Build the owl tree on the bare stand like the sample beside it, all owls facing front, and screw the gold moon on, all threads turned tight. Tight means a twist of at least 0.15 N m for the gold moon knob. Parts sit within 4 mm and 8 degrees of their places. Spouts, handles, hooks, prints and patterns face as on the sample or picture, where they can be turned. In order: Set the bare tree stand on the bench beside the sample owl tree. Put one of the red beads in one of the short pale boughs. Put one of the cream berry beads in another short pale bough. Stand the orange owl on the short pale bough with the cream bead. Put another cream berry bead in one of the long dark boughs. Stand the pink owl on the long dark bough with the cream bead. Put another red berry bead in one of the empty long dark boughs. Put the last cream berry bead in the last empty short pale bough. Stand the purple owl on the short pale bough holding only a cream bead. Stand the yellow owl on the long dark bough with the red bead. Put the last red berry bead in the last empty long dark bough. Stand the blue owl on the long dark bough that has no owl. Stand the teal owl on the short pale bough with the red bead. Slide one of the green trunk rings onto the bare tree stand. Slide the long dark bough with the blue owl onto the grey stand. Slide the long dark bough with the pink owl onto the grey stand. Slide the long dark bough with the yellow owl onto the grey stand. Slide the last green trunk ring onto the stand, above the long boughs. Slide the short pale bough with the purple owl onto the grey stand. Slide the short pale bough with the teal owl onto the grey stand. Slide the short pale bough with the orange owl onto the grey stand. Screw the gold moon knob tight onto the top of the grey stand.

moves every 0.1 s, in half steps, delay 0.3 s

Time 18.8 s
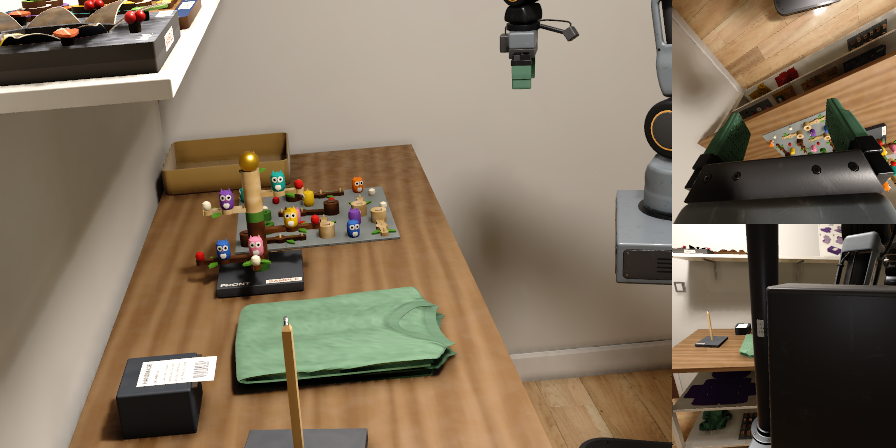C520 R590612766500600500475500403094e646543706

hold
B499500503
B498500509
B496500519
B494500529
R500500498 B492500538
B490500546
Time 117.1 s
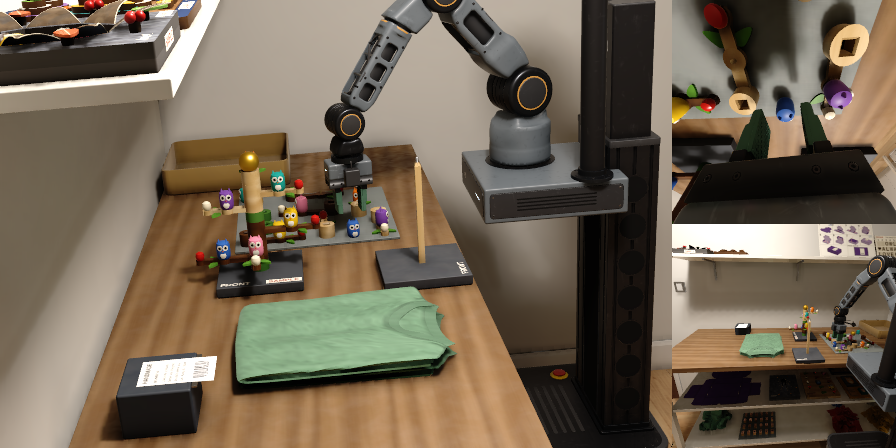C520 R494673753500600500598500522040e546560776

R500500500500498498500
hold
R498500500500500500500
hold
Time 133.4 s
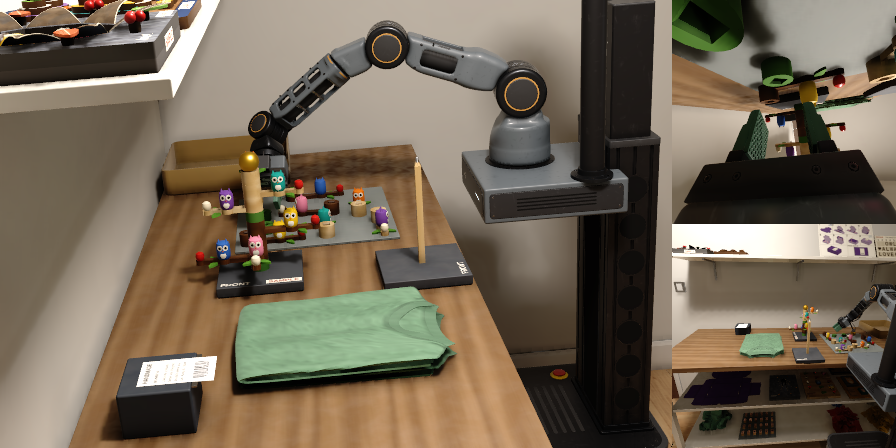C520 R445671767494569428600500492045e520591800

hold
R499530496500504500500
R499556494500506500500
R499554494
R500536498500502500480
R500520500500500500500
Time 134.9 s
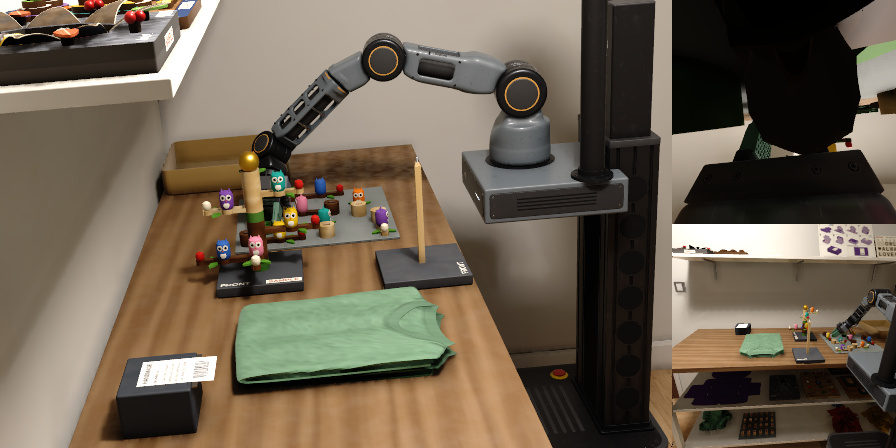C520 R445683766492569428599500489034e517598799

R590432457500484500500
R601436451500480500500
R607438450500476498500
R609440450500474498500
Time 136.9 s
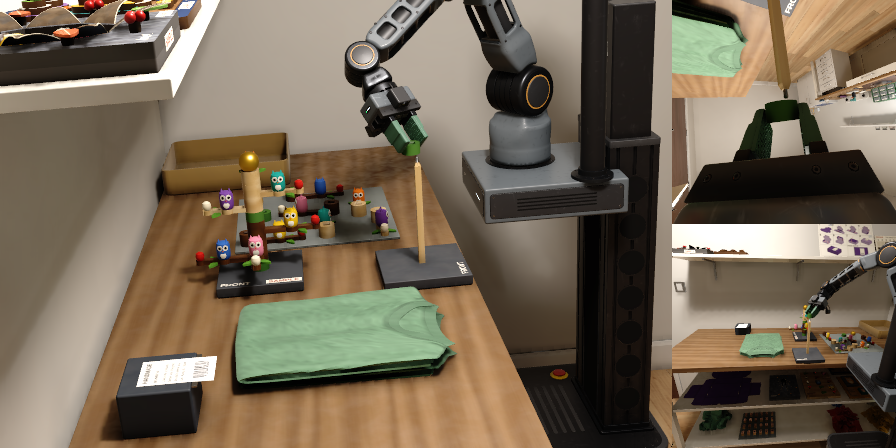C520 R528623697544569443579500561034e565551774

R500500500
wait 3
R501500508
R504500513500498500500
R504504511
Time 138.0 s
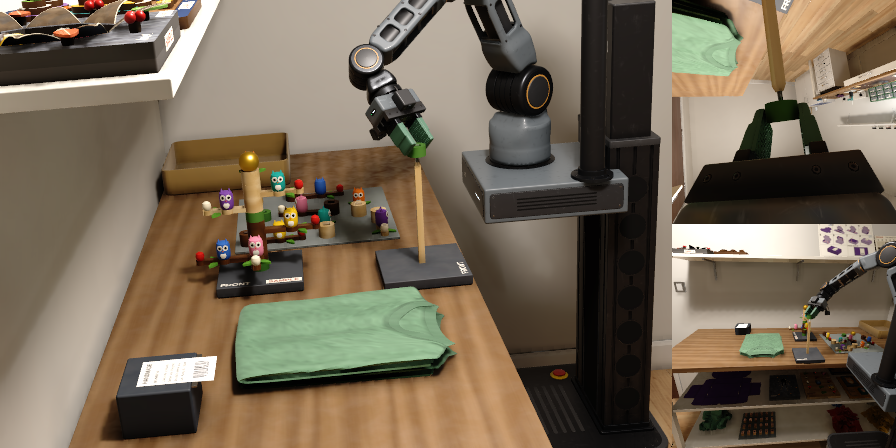C520 R529624698545569443579500562034e565550774

R500526500
R500524500
R500522500
R500516500
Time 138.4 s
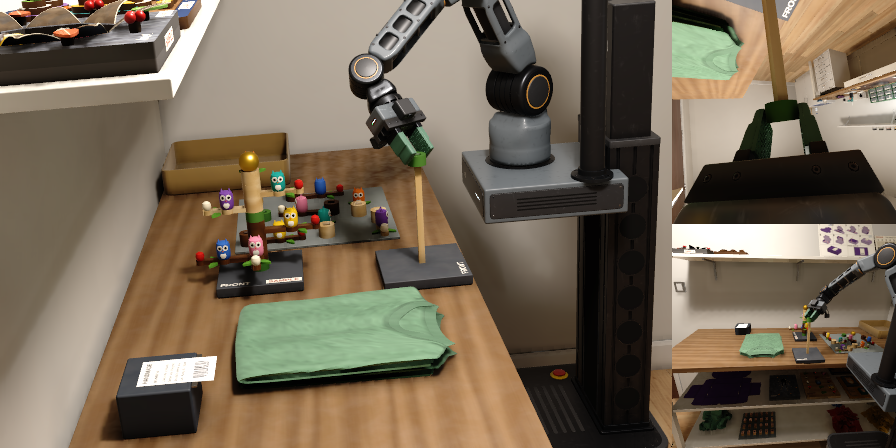C520 R529630698545568443579500562034e563552772

R500510500
hold
hold
hold
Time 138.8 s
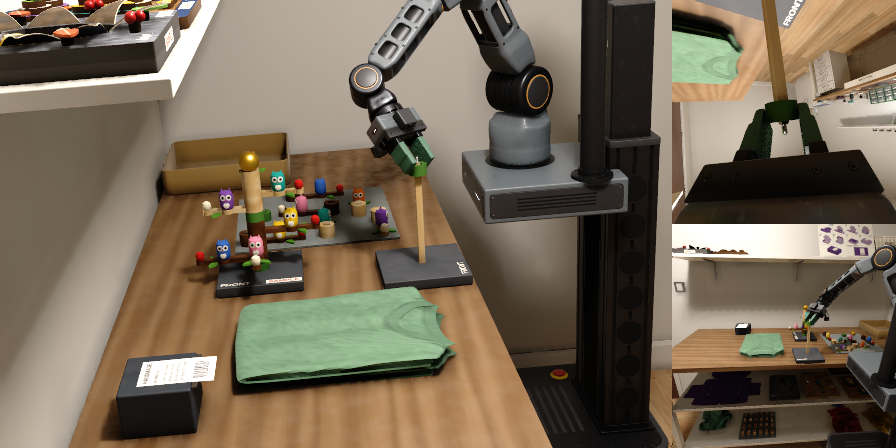C520 R529633698545569443579500562034e562553771

R500526500
R500556500
R498578500
R498588500
R498592500
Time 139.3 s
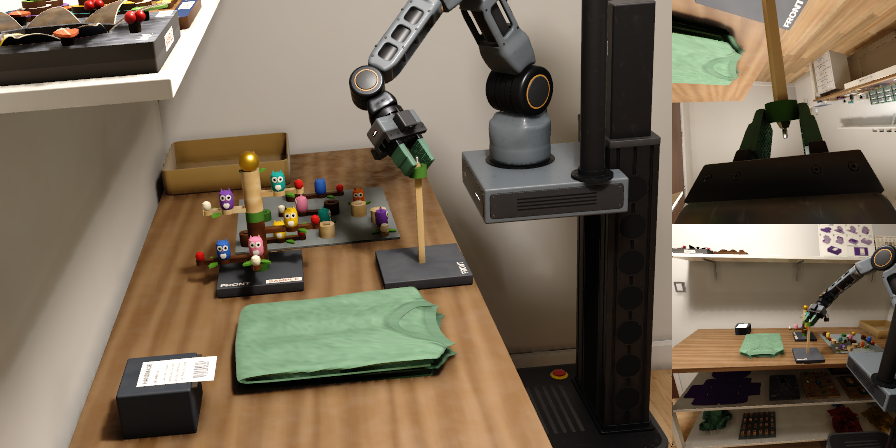C520 R529636698545569443579500562034e561553771

R498594500
R498594500
R498590500
R500576500
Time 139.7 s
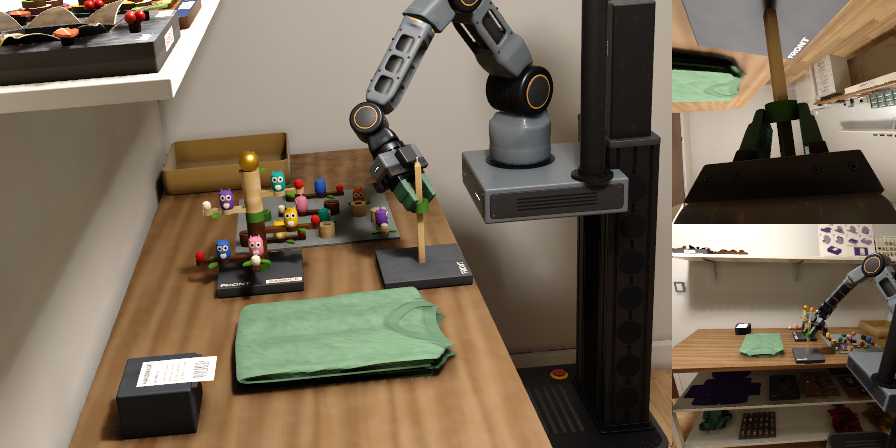C520 R529657698545568443579500562035e551563763

R500560500
R500540500
R500524500
hold
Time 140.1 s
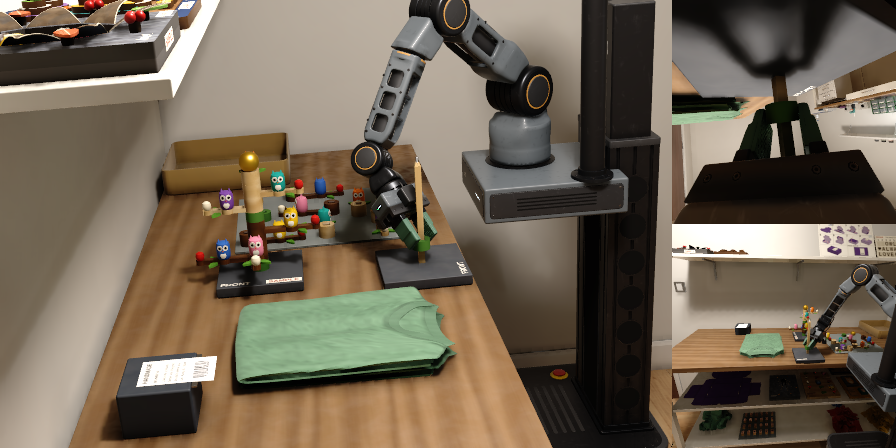C520 R529675698545569443579500562034e544572757

hold
R500504500502500500512
hold
hold
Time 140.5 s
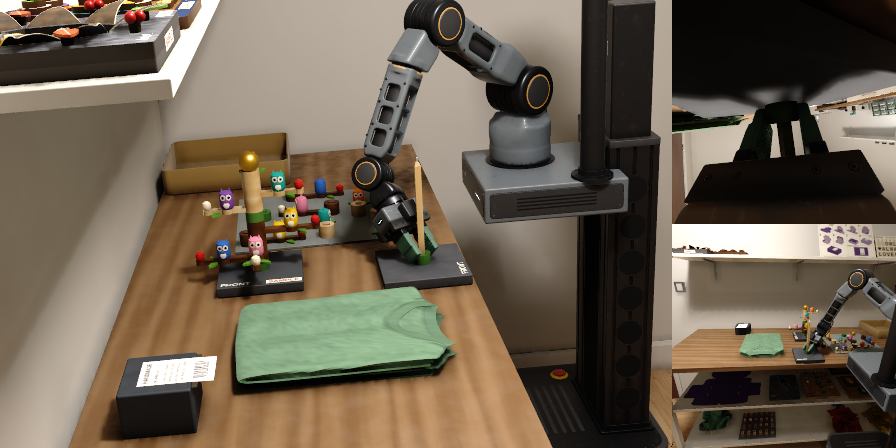C520 R529679698545568443579500562034e543574756

hold
hold
R500500500
hold
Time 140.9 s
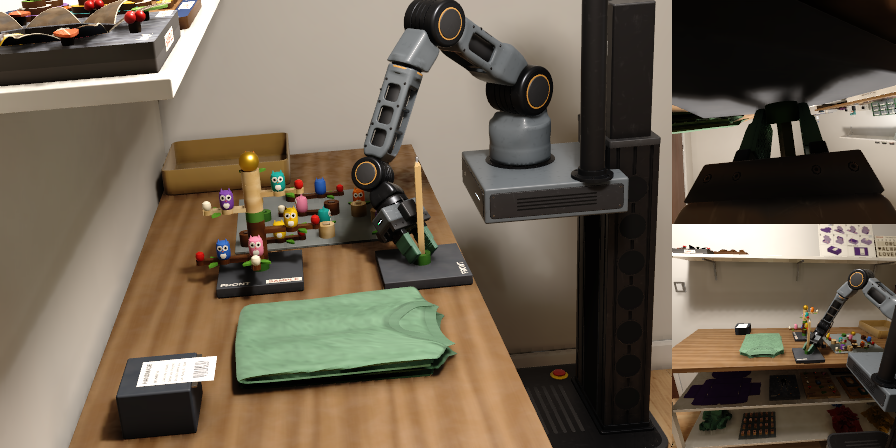C520 R529680698545569443579500562041e543574756

hold
R481490530500504500500
R461480564498510500500
R447476589498516500500
R441478600500520500500
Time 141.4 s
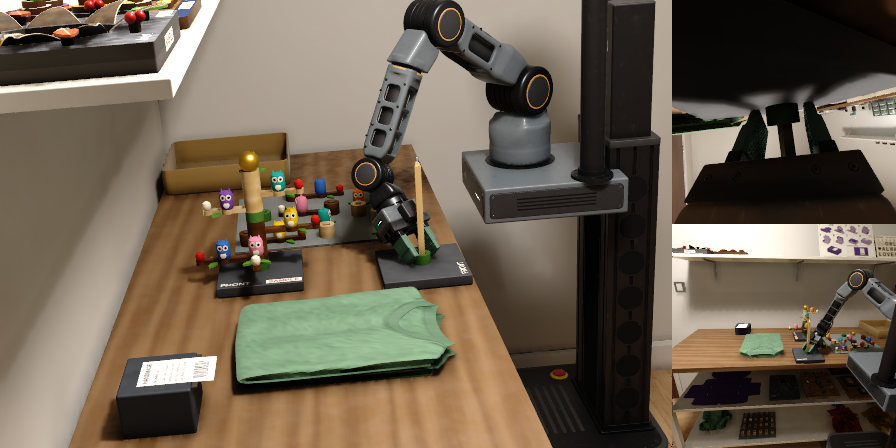C520 R529679699545569443579499562046e542574758

R436480607500524500500
R436482607500528500500
R436482607500532500500
R434482608500534500500
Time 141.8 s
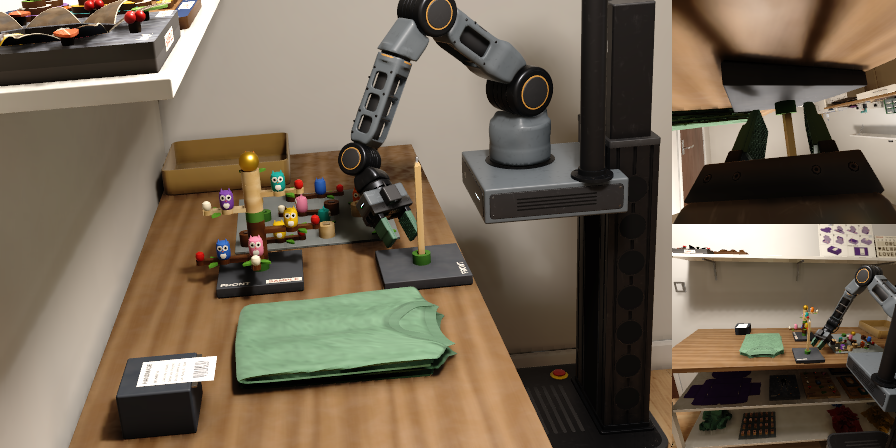C520 R517674719537568437586500550046e539568772

R435482610498534498500
R435484610498536498500
R434488608500536500500
R433492610500538500500
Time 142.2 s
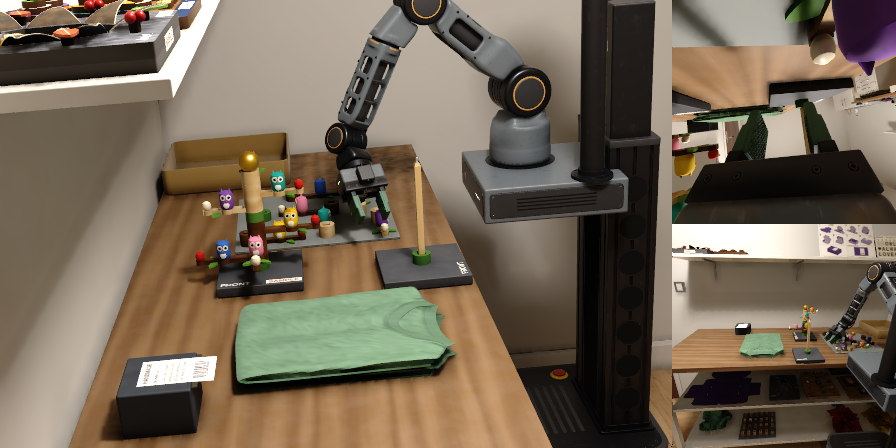C520 R503671742521568429596500528046e538565788

R433496612500538500500
R431498612500538500500
R433502610498536500500
R433502612498534500500
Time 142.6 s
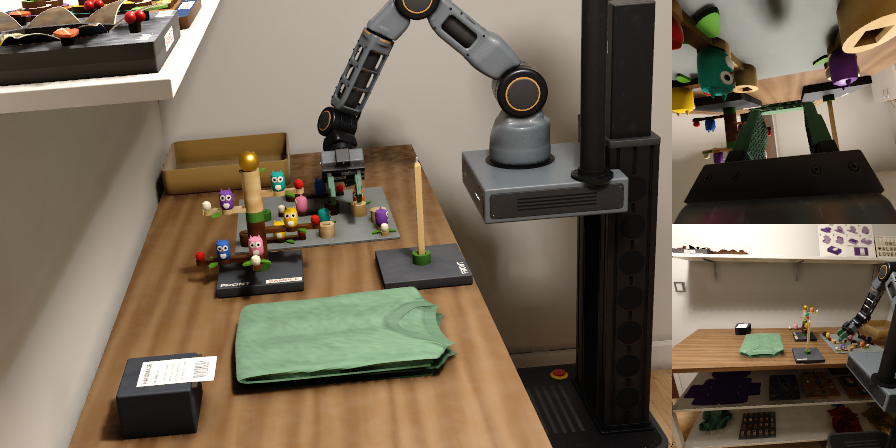C520 R488668766501567426600500501046e537566802

R433504612500532500500
R433502612500530500500
R433502612500528502500
R437504609500524502500
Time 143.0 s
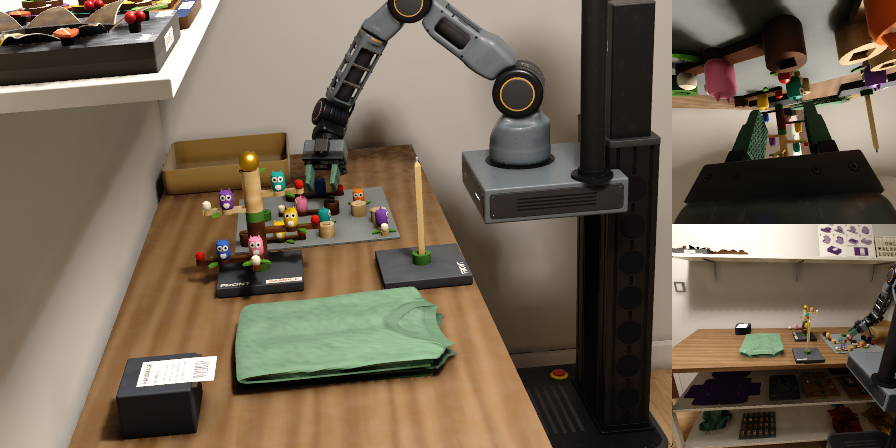C520 R475668788483566427597500478046e535569811

R451504586500518500500
R466504557500510500500
R483502528
R494502509500502500500
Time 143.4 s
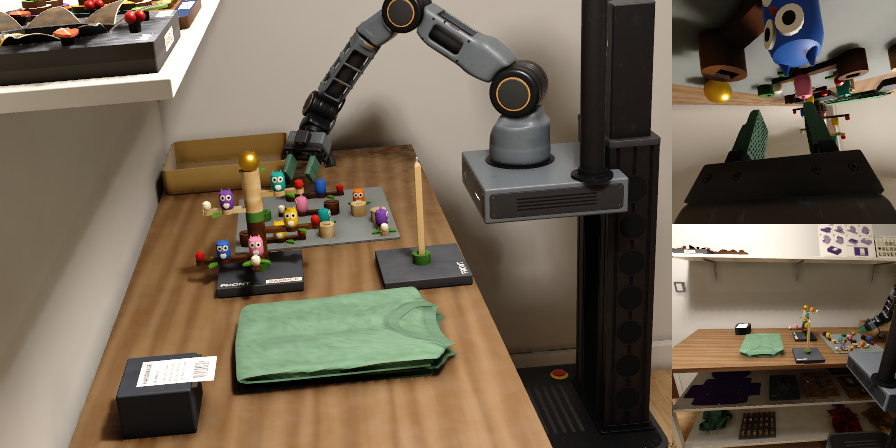C520 R461669812469566432591500458046e533577822

hold
R500500498
hold
hold
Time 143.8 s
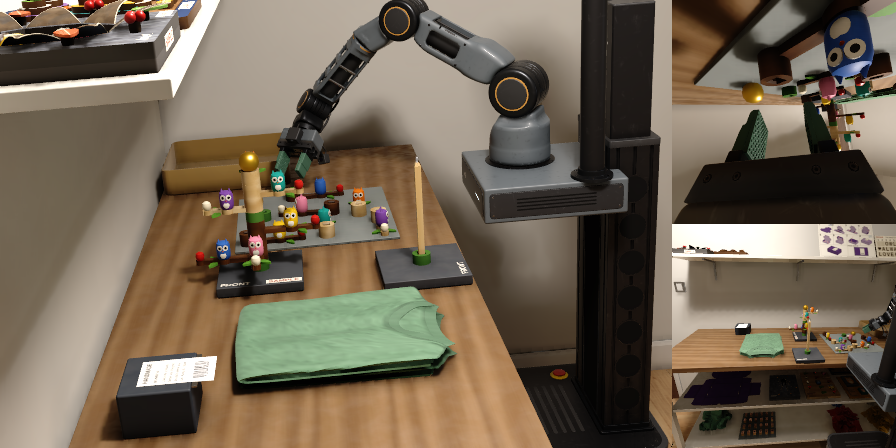C520 R457670820465566433589500454046e532581826

hold
R498528500500502500500
R496552501500504500500
R496552501500504500500
R498536500500502502479
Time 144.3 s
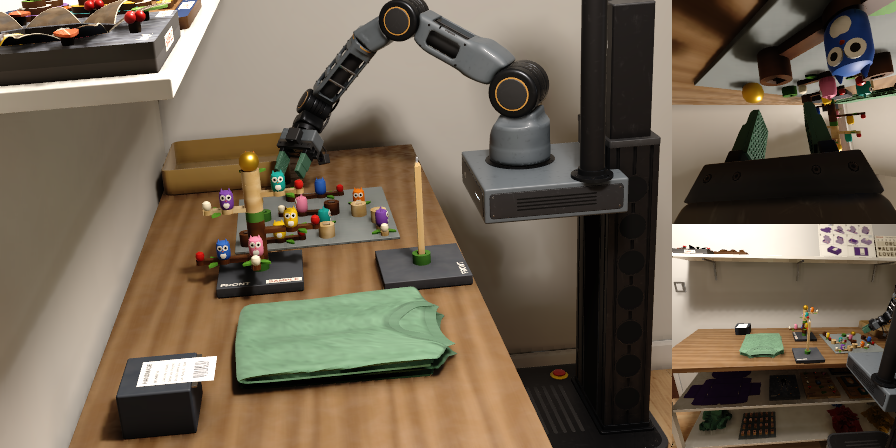C520 R457672820465566433588500453046e531583826

R500520500
R500508500
hold
hold
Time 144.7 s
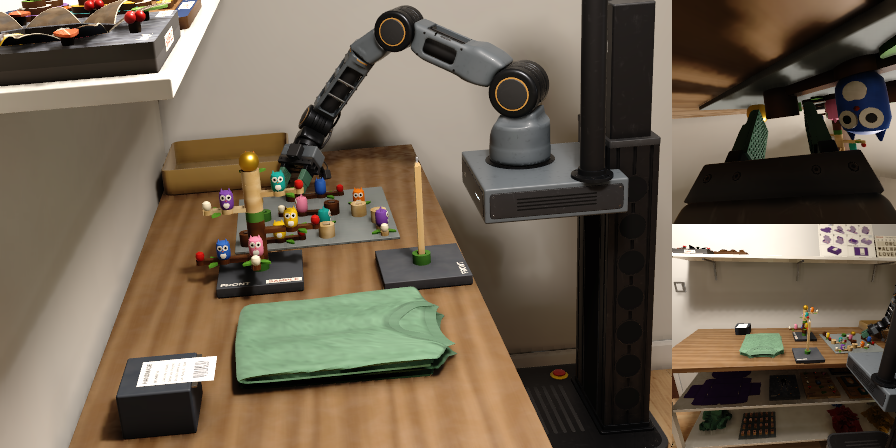C520 R456680820463565434588500452046e529588827

hold
hold
hold
R504468487505506495500
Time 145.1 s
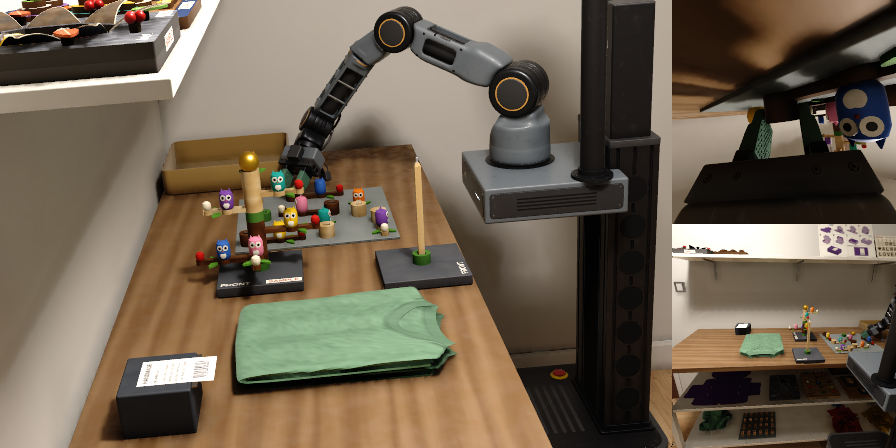C520 R456681820463566434588500452034e529588827

R511436470515512491500
R522426441525518483500
R532434417530524476500
R534444408533528472500
R535448412531528472500
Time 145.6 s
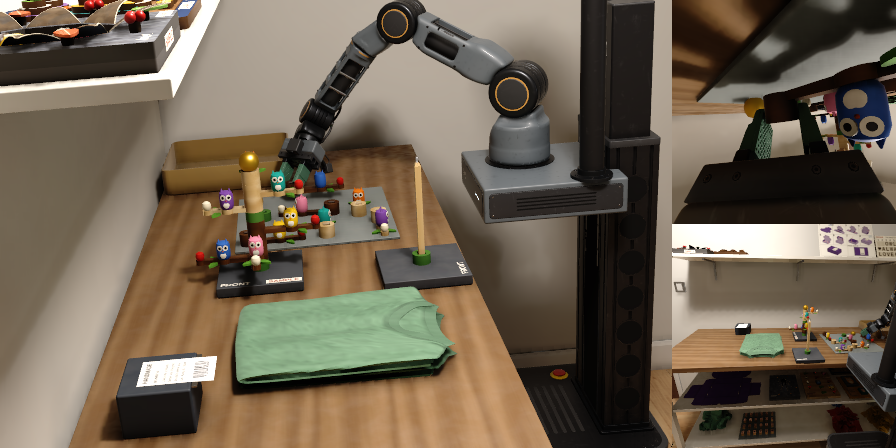C520 R458672815463572442584500446034e534574819

R532452419526528475500
R530452421520530478500
R532450417515534481500
R534446408509538484500
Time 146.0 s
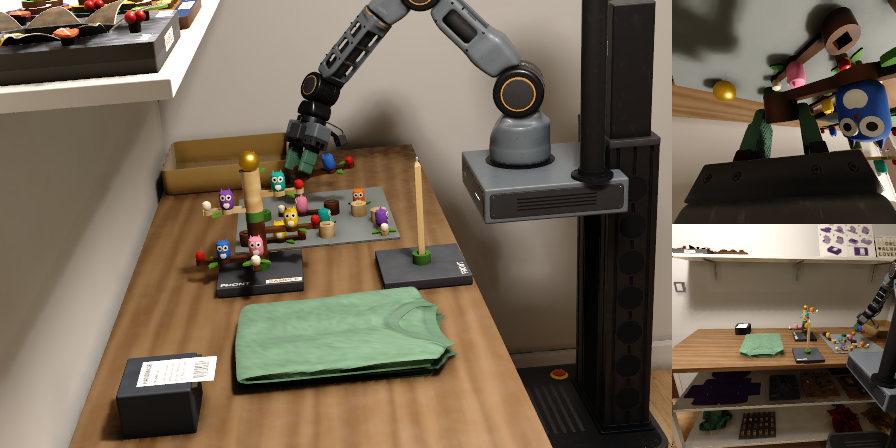C520 R465659796469590469571500430034e546558801

R535442400503540493500
R534440398496542503500
R535442400492544514500
R536446406492542522500
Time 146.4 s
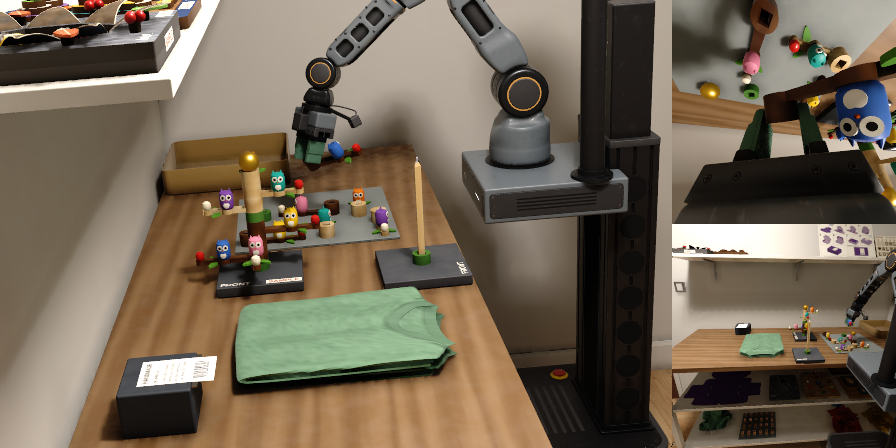C520 R471649779475595484554501416034e553553793

R536458420492536524500
R536468432494532523500
R537474438496530521500
R542478441498528521500
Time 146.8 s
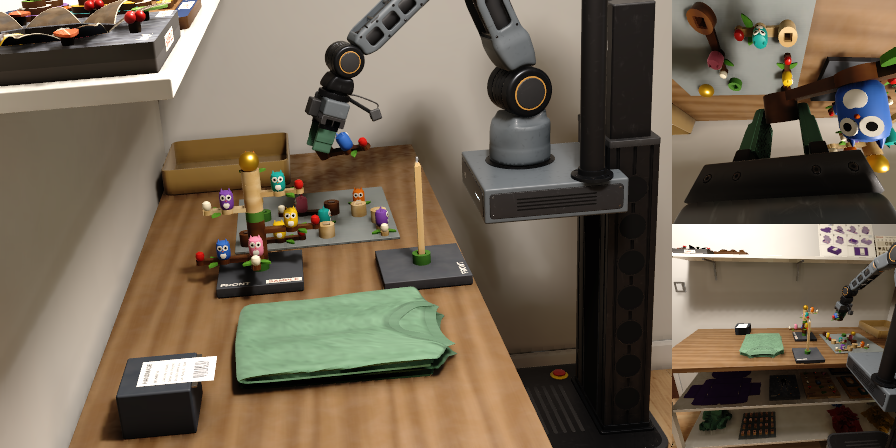C520 R480636755459591492522501402034e570546786

R550480438500530522500
R558476430501532526500
R569472420501536526500
R574470415502538524500
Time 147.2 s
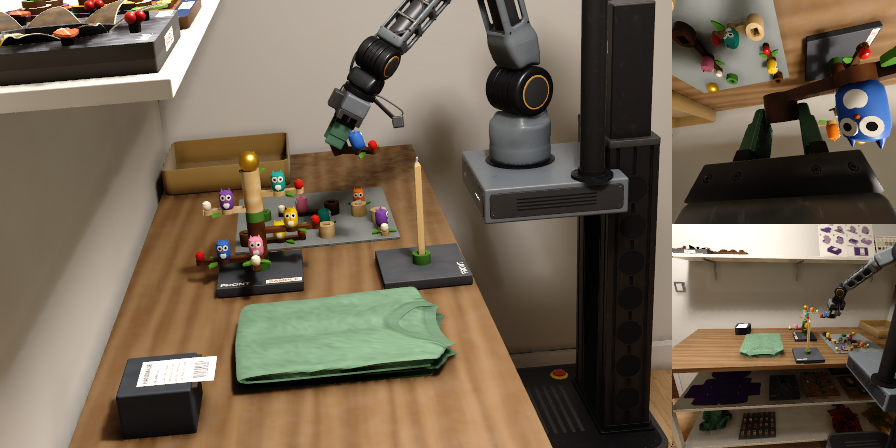C520 R489630741443582501500501400034e577545783

R577472411503536518500
R579474408502534512500
R581476410503532508500
R580480414503528504500
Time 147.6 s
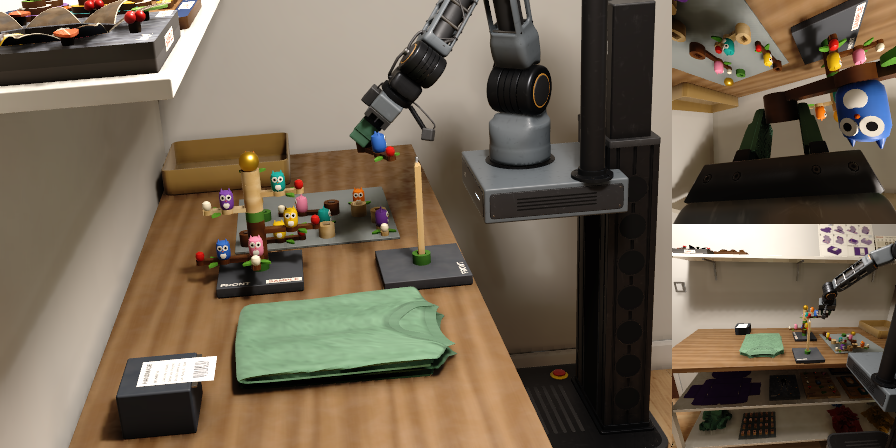C520 R503625726432571516477501403034e579546777

R561494432500520502500
R539506456500512500500
R518508478
hold
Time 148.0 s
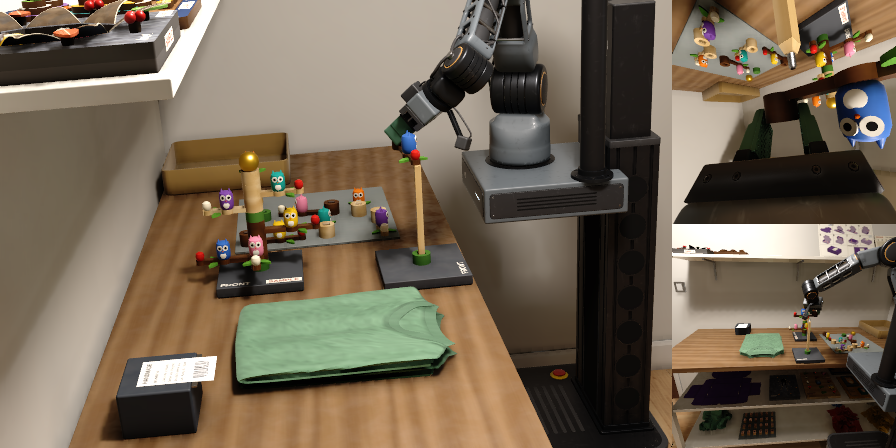C520 R522619704433565535454500411034e581552759

hold
hold
hold
hold
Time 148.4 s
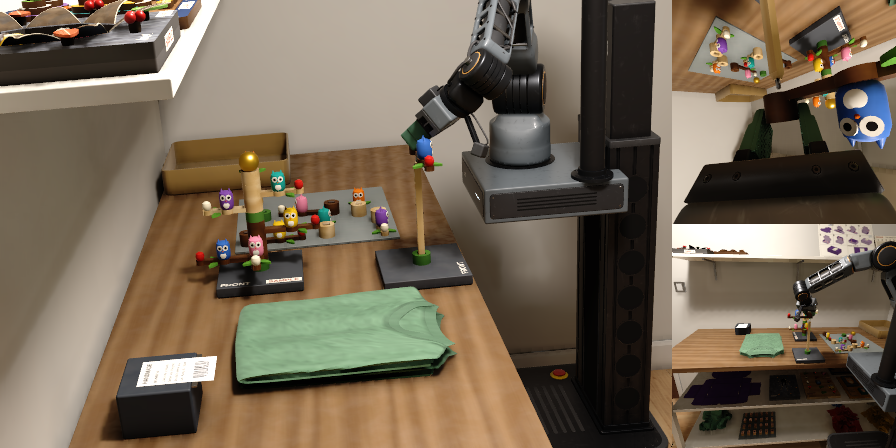C520 R526620700434565538451500413034e581554756

hold
R494504503500502500500
R493508505500504500500
R494510503
R498512500
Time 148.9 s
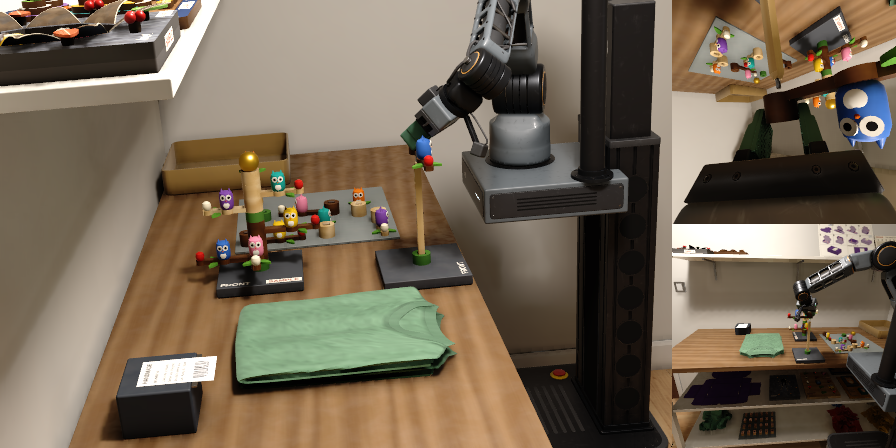C520 R526620700434565538450500413034e580554756

R500516500
R500522500
R500524500
R500524502
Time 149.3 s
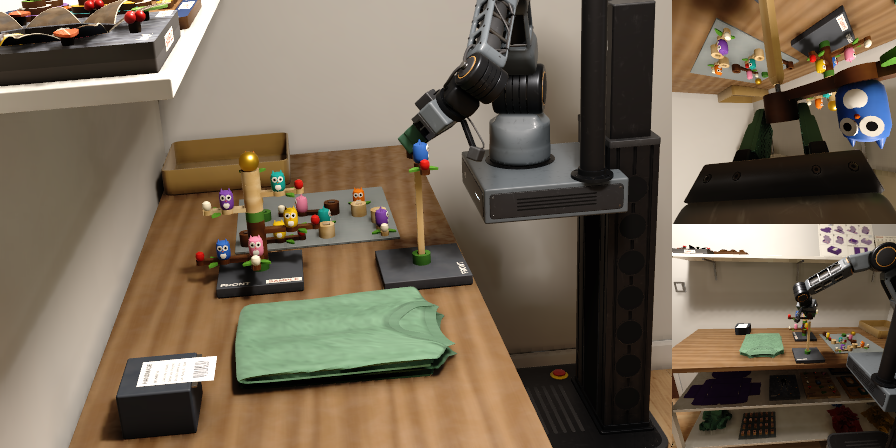C520 R525622701435565539449500414034e580554756

R500524502
R498524500
R498518500
R498510500
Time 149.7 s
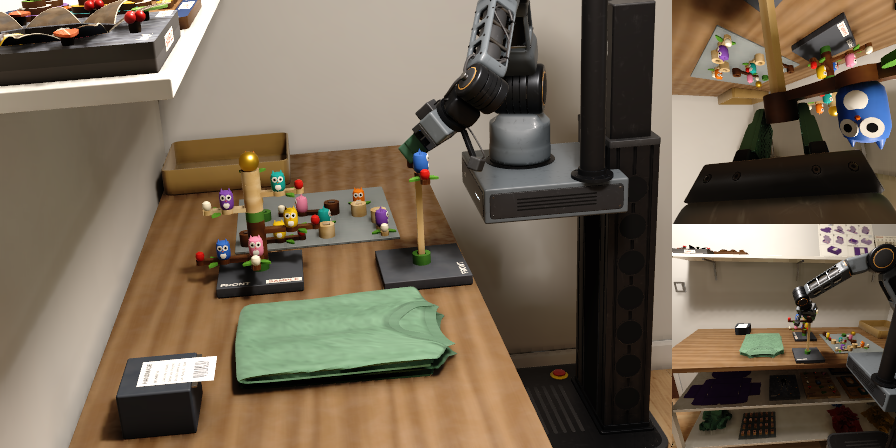C520 R525628701435565539449500414034e579556753

hold
hold
R498528500
R498556500
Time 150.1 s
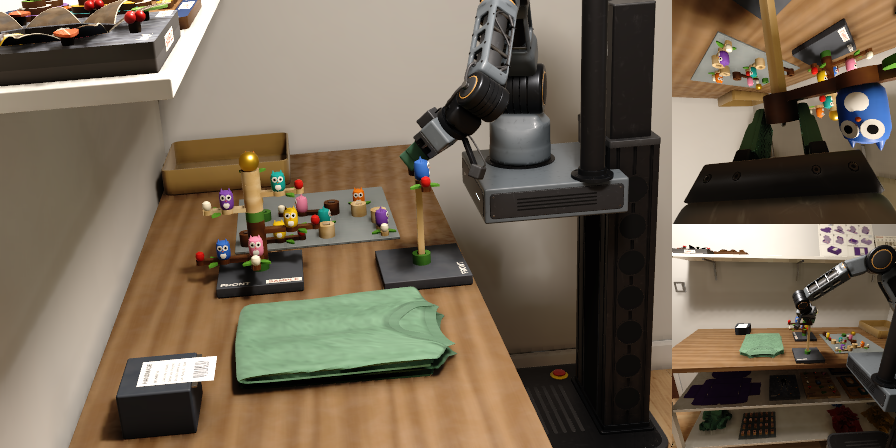C520 R525630701435565538449500414034e579556753

R496574501
R496578501
R496582501
R498584500
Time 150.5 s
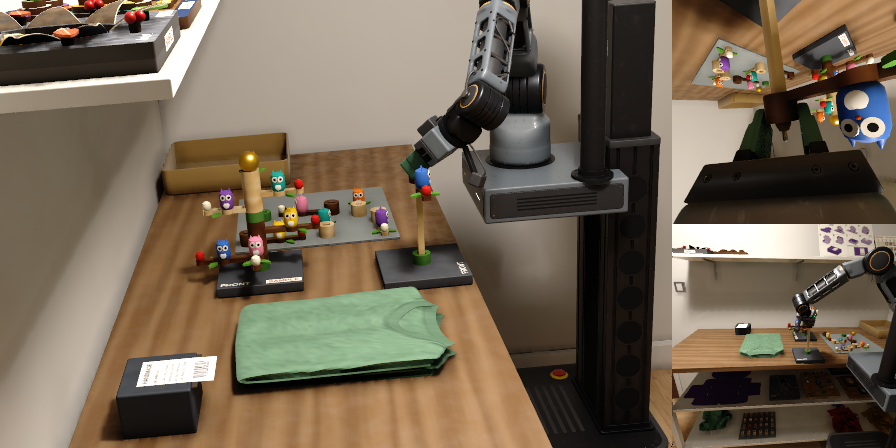C520 R525638701435565539449500414034e578560749

R498582500
R498580500
R498568500
R498554500
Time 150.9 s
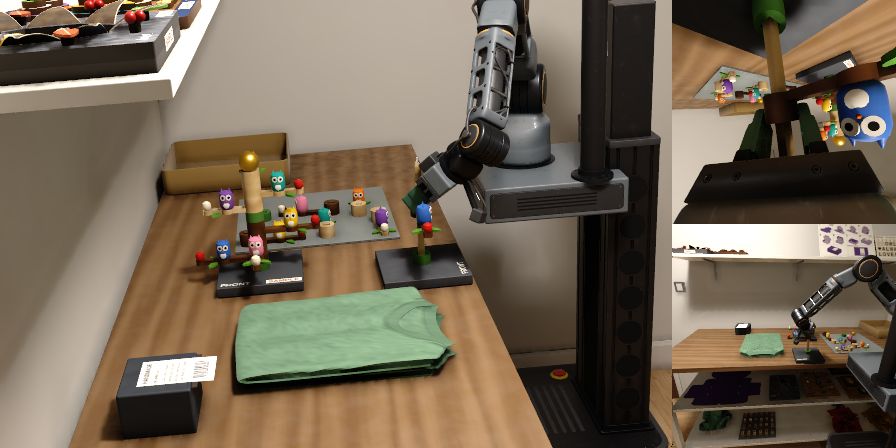C520 R525656701435565539449500414034e575567741

R498536500
R498522500
R498510500
hold
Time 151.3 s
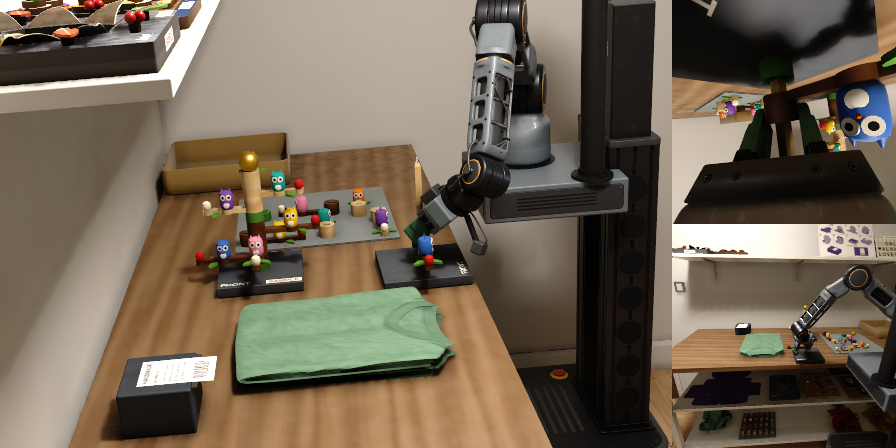C520 R525670701435566539449500414034e574574735

hold
R498504500500500500512
hold
hold
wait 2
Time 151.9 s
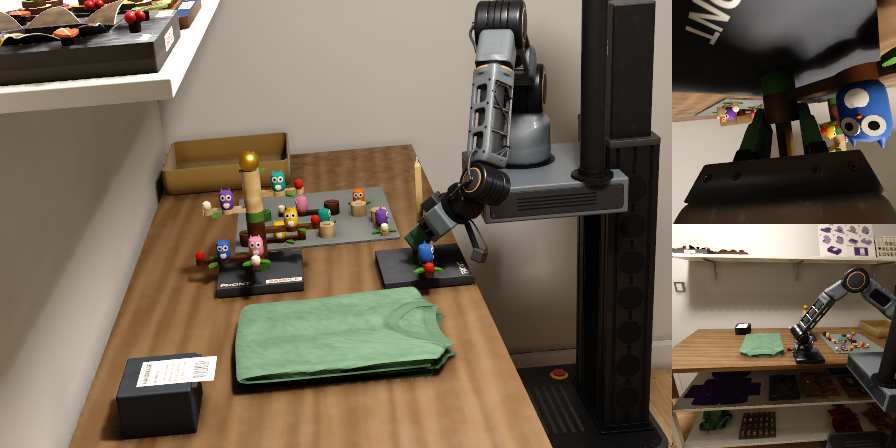C520 R525672701435565538449500414034e573575735

hold
hold
hold
R498462500
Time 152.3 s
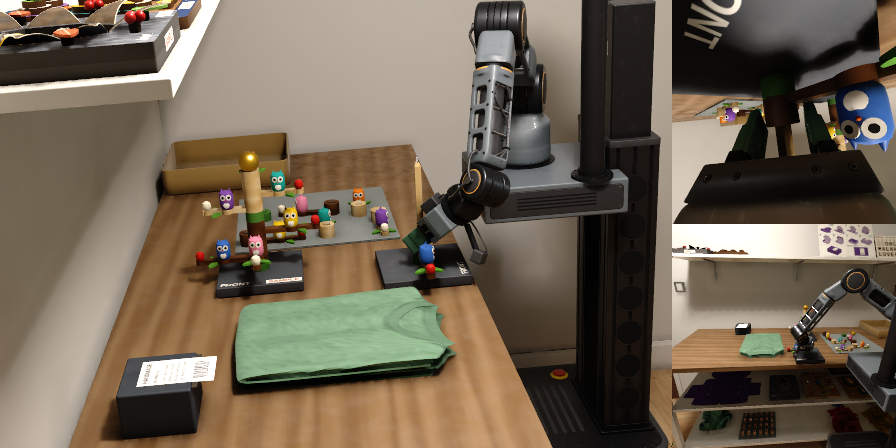C520 R525672701435565539449500414046e573575735

R498420500
R500392502
R500380502
R498374502
R497374505500502498500
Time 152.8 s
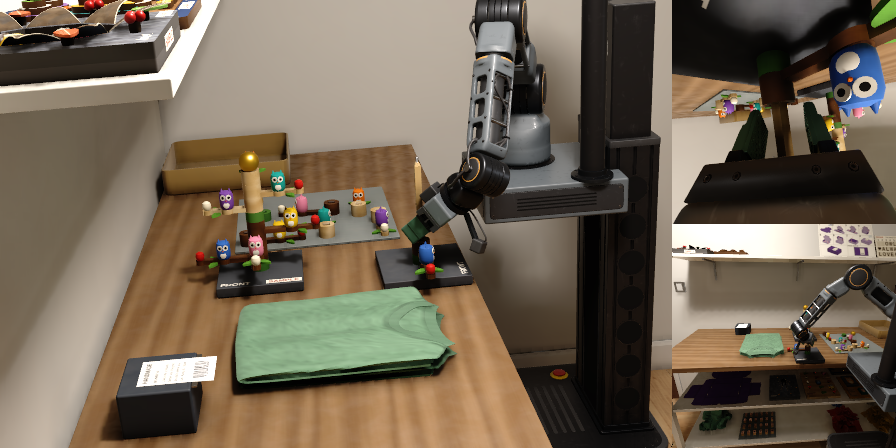C520 R525661701435565538449500414046e575567741

R489392526500506500500
R475420553500510500500
R460474581500514500500
R453526598500516500500
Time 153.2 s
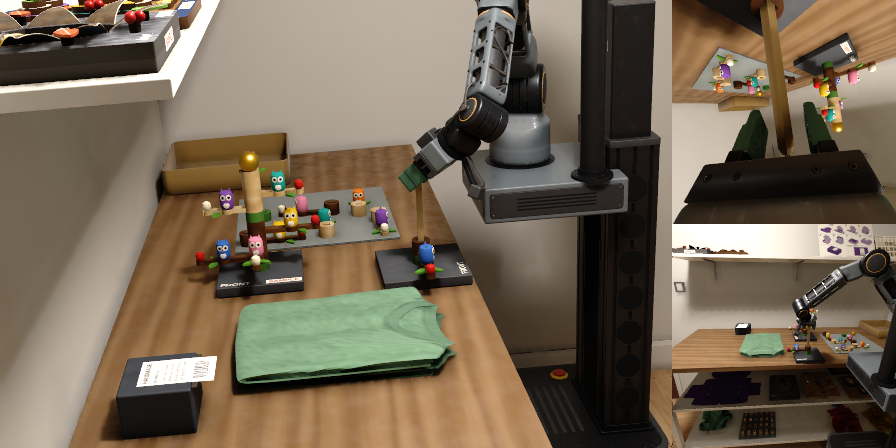C520 R525637701435566538449500414046e578558750

R450548605502518500500
R450550607502518500500
R450550607500520502500
R450550605500520502500
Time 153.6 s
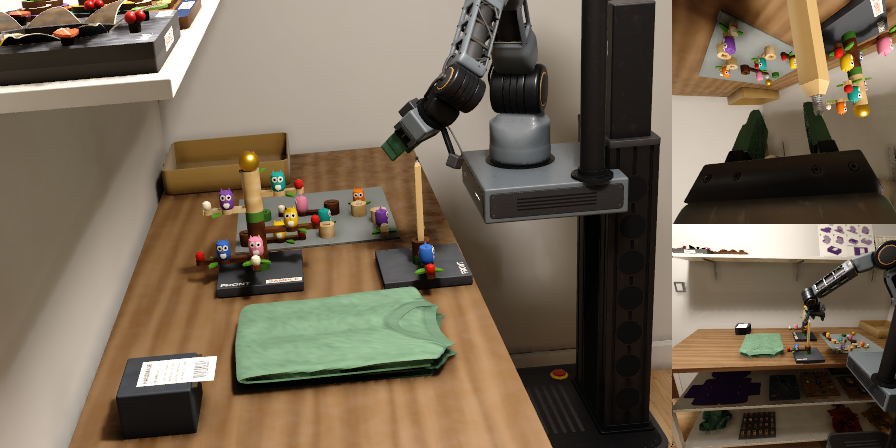C520 R515631721440566545440500420046e575552763

R452552604500520500500
R452554604500520500500
R452556604500520500500
R452558602500520500500
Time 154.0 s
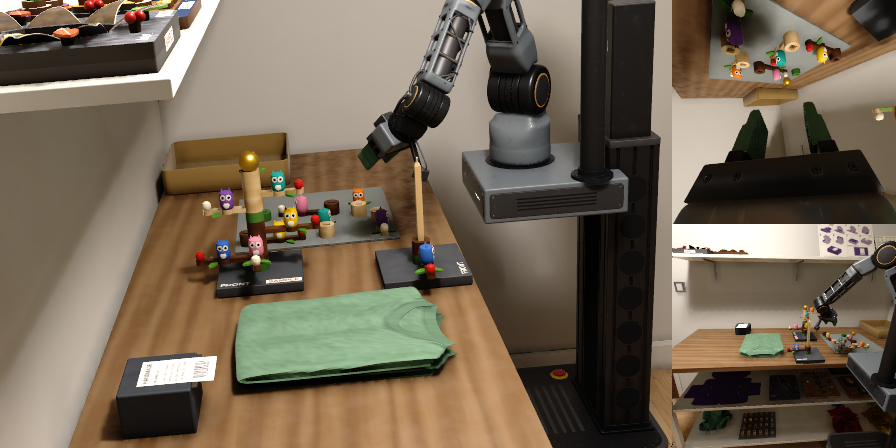C520 R504642744447566554429500430046e568552767

R452558602500520500500
R450558605500518502500
R450556603500514502500
R453556598500512500500
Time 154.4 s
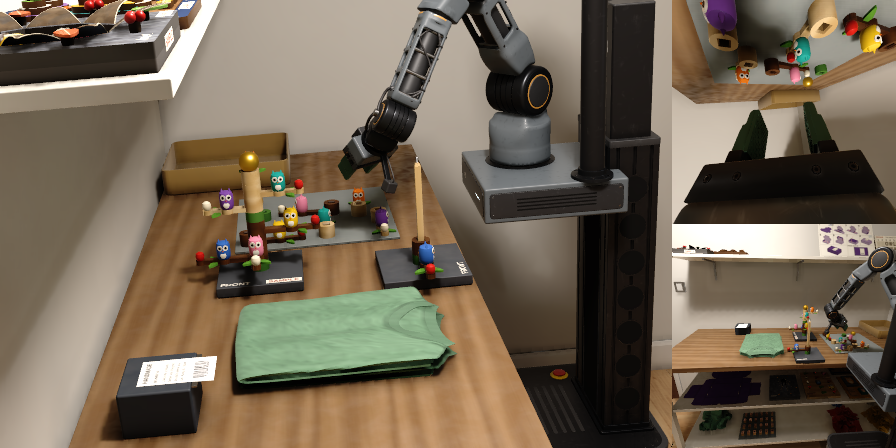C520 R494655767457566561418500442046e556556770

R463544578500510500500
R473530554
R486516525500502502500
R495506507
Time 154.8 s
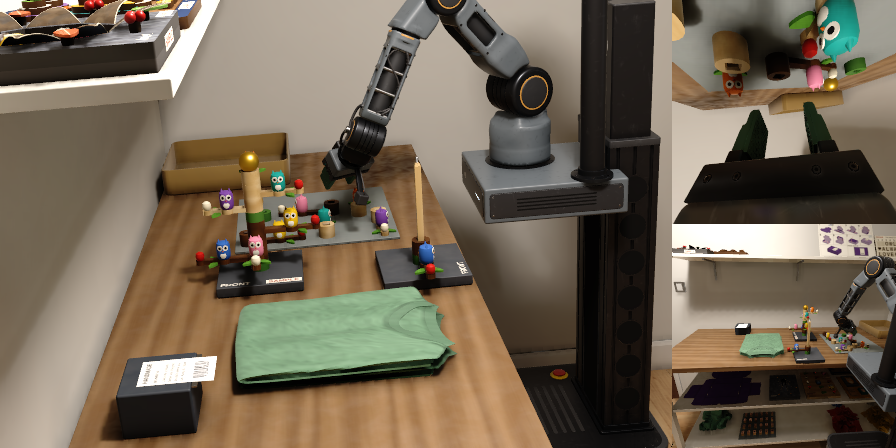C520 R484667789464566566413500451046e543563775

hold
hold
hold
hold
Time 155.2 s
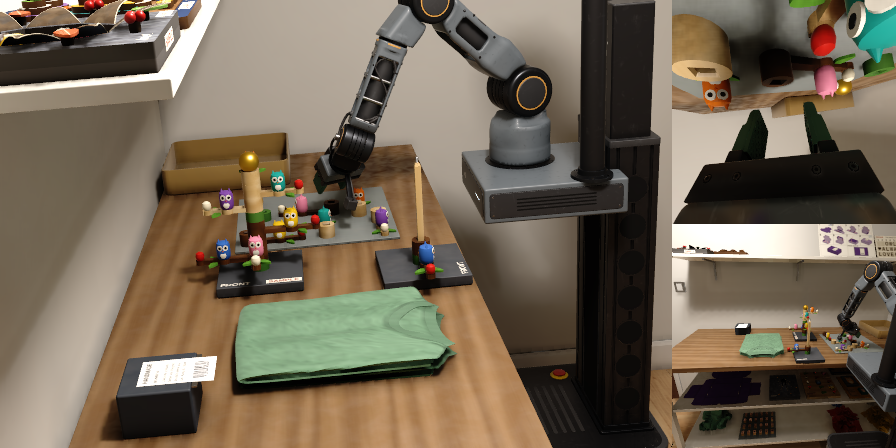C520 R481669794464566567412500453046e541565777

hold
R496526503500494500500
R495552505500488500500
R497552505
R498536502500498500479
R500520502
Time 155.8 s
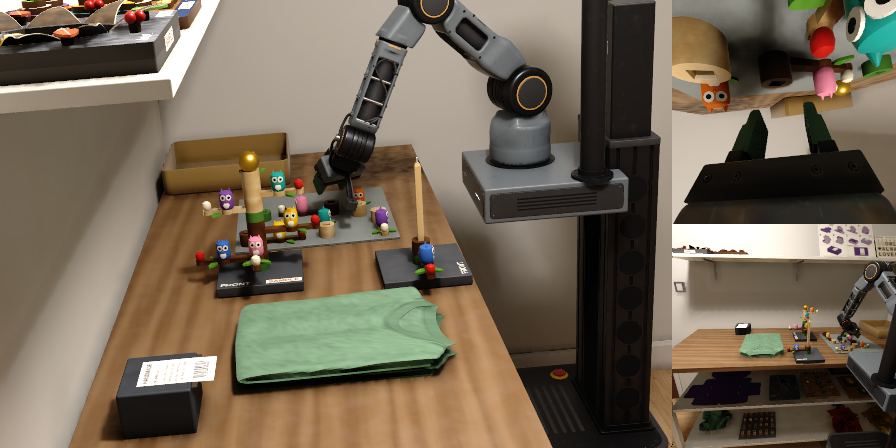C520 R480673794462566565413500450046e538568776

R500510502
hold
hold
hold
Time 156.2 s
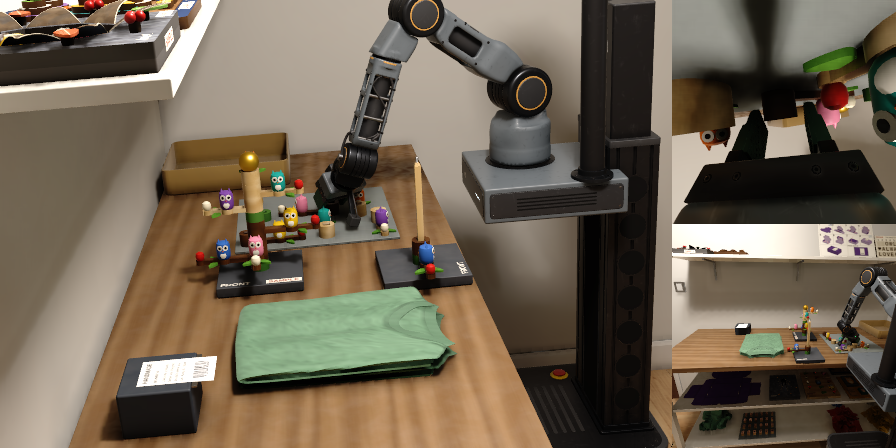C520 R480680795461566565414500448046e535572775

hold
hold
R500460500
R500420498500496498500
